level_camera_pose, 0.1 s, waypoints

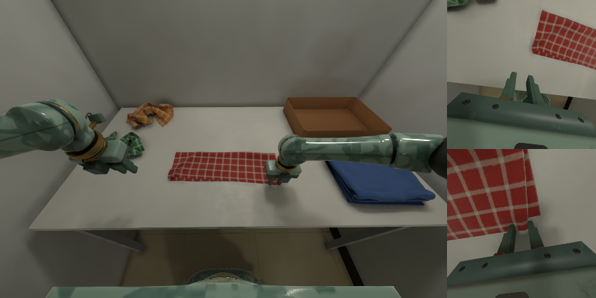R 207 540 299, -1 100 3, 100 1 -2, 26. L -282 371 246, 9 98 20, 100 -9 -1, 22. Base. Head 0 49. Camera 554, 0 75 66, 100 0 0
R552635325499600503600501498026 L430593312509598520600491499022 B500500500 E500500

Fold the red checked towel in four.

R550636325499600503600501498015 B499500500 E501500
